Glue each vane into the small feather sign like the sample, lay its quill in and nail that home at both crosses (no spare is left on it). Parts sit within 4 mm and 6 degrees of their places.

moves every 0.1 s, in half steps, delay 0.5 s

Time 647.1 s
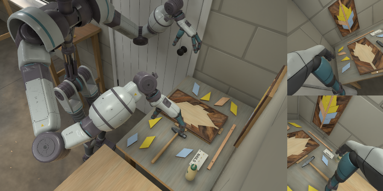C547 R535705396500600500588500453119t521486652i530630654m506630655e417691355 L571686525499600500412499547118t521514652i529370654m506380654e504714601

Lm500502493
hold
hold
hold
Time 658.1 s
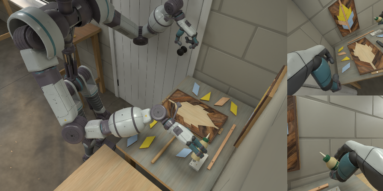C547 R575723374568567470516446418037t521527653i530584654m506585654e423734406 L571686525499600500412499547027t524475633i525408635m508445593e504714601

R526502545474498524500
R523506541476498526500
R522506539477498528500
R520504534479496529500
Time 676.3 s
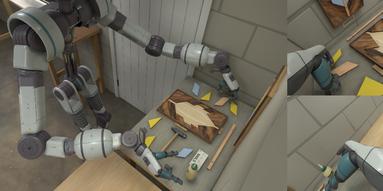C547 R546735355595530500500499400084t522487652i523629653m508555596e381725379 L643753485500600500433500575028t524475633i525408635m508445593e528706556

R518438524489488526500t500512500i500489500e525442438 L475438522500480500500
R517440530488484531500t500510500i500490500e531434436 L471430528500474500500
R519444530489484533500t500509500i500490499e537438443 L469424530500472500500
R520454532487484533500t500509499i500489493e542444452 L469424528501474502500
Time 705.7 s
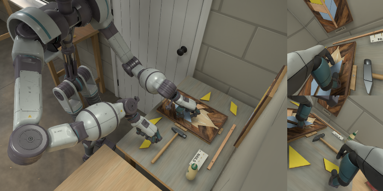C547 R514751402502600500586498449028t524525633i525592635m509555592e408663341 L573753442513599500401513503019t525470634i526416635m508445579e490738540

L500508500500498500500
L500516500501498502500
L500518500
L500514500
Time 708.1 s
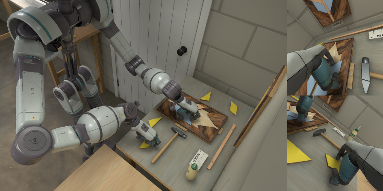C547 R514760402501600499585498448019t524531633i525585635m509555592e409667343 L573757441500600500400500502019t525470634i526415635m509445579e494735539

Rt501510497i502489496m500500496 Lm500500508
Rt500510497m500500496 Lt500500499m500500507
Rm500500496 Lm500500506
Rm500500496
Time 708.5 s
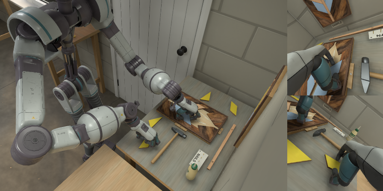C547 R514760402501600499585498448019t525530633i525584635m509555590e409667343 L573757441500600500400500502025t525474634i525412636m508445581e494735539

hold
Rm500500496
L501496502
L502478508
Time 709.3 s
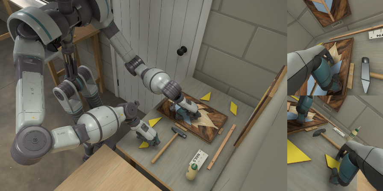C547 R514760402501600499585499448018t525530634i526584635m509555580e409667343 L573757441500600500400500502027t525475633i525409636m508446592e494735539

R572480547502520499500e593516533 L529488606500516500500e510488605
R590488557502526499500e612526546 L529490606500514500500e505486603
R592492556500526500500e613528556 L528488602499514502500e502482598
R592490556499524498500e608526562 L528486600499514502500e500478598
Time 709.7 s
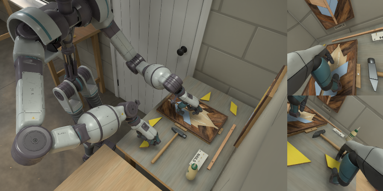C547 R516755403501600499585498447019t525530634i526584635m509556578e411666343 L575750451500600501400500508027t525475633i525409636m508446592e497734548

R588492557499524498500e603524565 L526486603500514500500
R588496557499522498500e598522571 L525488605500516500500
R590496557499520498500e593518575 L528486602498518501500
R590496557499520498500e590516580 L530486600498520501500
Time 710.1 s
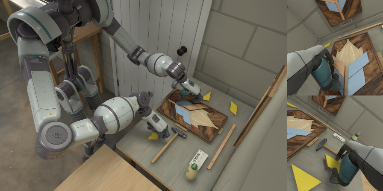C547 R533752414501600501574499433019t525530634i526584635m509556578e432671352 L581748474500600501402500519027t525475633i525409636m508446592e498731570

R588500557499522498500e586518585 L525490597501518502500
R590500557499526498500e584516594 L520490580501512502500
R589496555499530496500e583512603 L517490558500508500500
R587502555499530496500e578510608 L509498529500506500500
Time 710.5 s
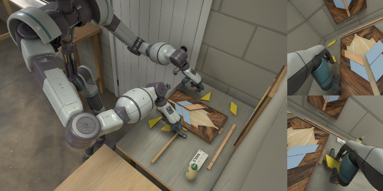C547 R552750426502600501562499422019t525530634i526584635m509556578e453675367 L586744495500600500405500531027t525475633i525409636m508446592e497724592

R589502555499528496500e573508614
R589500555499528496500e569502621 L500500500
R584502552499526496500e562496624
R569502544499520496500e548492607
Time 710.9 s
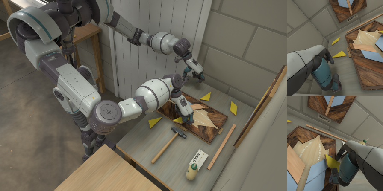C547 R571750439503600501546499411019t525530634i526584635m509556578e471678387 L591742513500600501409500541027t525475633i525409636m508446592e495717607

R549500531499514498500
R525500513499508498500
R509500502
hold
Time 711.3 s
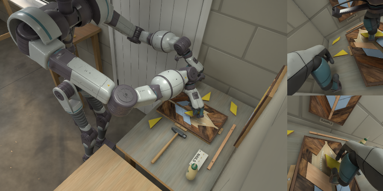C547 R590750451504600501526499404019t525530634i526584635m509556578e486679413 L591742514500600501409499542027t525475633i525409636m508446592e495716608

hold
R498510499499498498500
R497518497498498499500
R497520497
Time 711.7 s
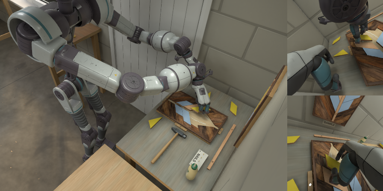C547 R597750455504600500520499402019t525530634i526584635m509556578e490677425 L591742514500600500409500542027t525475633i525409636m508446592e495716608

R499514498499500498500
R501508502
R499504504
R501500504504500505500
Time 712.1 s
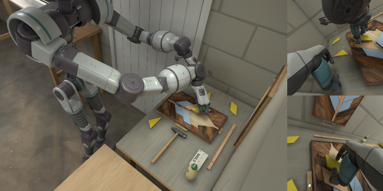C547 R596753455505600499520498402019t525530634i526584635m509556578e490679424 L591742514500600500409500542027t525475633i525409636m508446592e495716608

R502502501507500510500
R504502499508500512500
R504504499507500510500
R504502499 L500500500
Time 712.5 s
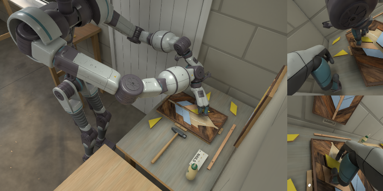C547 R596754455506600499520498402019t525530634i526584635m509556578e489680425 L591742514500600501409500542027t525475633i525409636m508446592e495716608

R506500500t500508497i501492497
Rt500503499i500497499
R502500501t500499500i500501500
hold
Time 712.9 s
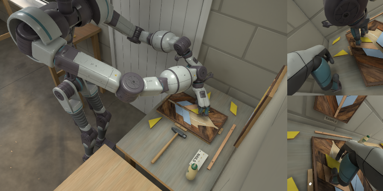C547 R596755455498600504520505402019t525530634i526584635m509556578e490679428 L591742514500600501409500542027t525475633i525409636m508446592e495716608

Rt500498500i500501500
Rt500497500i500504500m500499504
Rt500495500i499506500m500499507
Rt500497500m500500507
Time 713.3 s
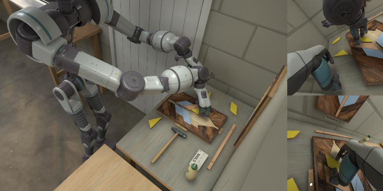C547 R597755455498600505520505402019t525530634i525584635m509556578e491678429 L591742514500600500409500542027t525475633i525409636m508446592e495716608

Rm500500508
Rm500500507
Rm500500506
hold
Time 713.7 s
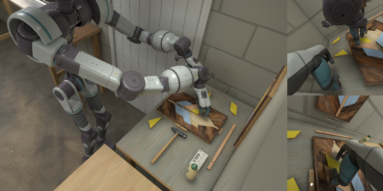C547 R597755455498600505520505402024t525527634i525588635m509555582e491678429 L591742514500600500409500542027t525475633i525409636m508446592e495716608

hold
R499476490 L522504483
R497454476500498500500i500501500e499476463 L546508465500498500500
R495458441498496501500e490476438 L566510447
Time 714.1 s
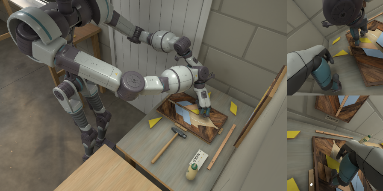C547 R597755455498600505520505402027t525525634i525591635m509554591e491678429 L591742514500600500409500542027t525475633i525409636m508446592e495716608

R490480409498494501500e479488421 L574514438500498500500
R485492394500494500500e469496411 L578518433
R486484391499494498500e467490412 L583512434
R486482391498494499500e465486419 L581510436
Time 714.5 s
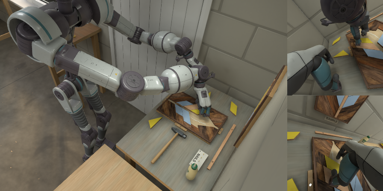C547 R597750453498600504521505402027t525525634i525591635m509555593e491676425 L596743511500600500409500541027t525475633i525409636m508446592e498717603

R485488394498494499500e463490425 L579516437499498498500
R485486394498494499500e462488428 L579514437
R486484391498492499500e460484428 L581512436499498496500
R485488392498492499500e459486433 L581516436501498496500
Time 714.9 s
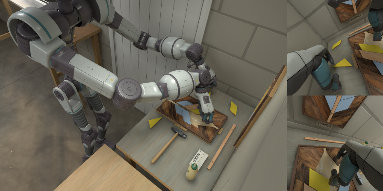C547 R595746432499600503525503403027t525525634i525592635m509555593e485674408 L613746497499600500409499541027t525475633i525409636m508446592e510717585

R486490398498492499500e461488439 L581516434
R490488417499494498500e467488453 L581512436499498496500
R492490440499496498500 L576512440
R495494470 L561510453
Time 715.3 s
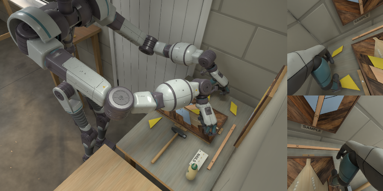C547 R592743409500600501530501405027t525525634i525592635m509555593e478671392 L630749484499600500408499540027t525475633i525409636m508446592e520713566

L542508467501498498500
L522506483
R501498502
hold
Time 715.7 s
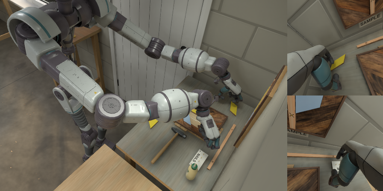C547 R590741391501600500535500406027t525525634i525592635m509555593e471669381 L647752471499600500408499539027t525475633i525409636m508445592e530703546

hold
L502520499499500498500
L502540501
L500546500
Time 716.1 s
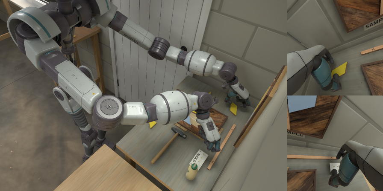C547 R590741390501600500535499406027t525525634i525592635m509555593e470669381 L653753466499600500407499538027t525475633i525409636m508445592e533698537

L502532499
L502514499
hold
hold
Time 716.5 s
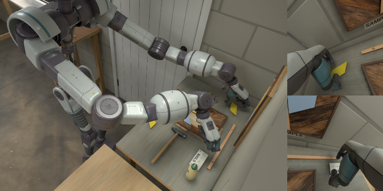C547 R590740390501600499535499406027t525525634i525592635m509555593e470669381 L653758466500600500407500538027t525475633i525409636m508445592e532699536

Lt499498500i500502499
Lt500495500i501505499
Lt500495500i501505500
Lt500496500i500505500
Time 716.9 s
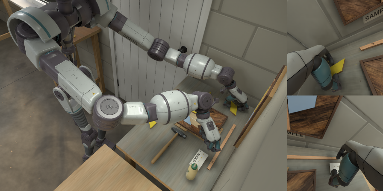C547 R590740390501600499535499406027t525525634i525592635m509555593e470668381 L653762466500600500407500538027t525475633i525409636m508445592e532699535

Li500504500
Lt500498500i501505500
Lt500501500i500501500
Lt501497498i501505498m500500498
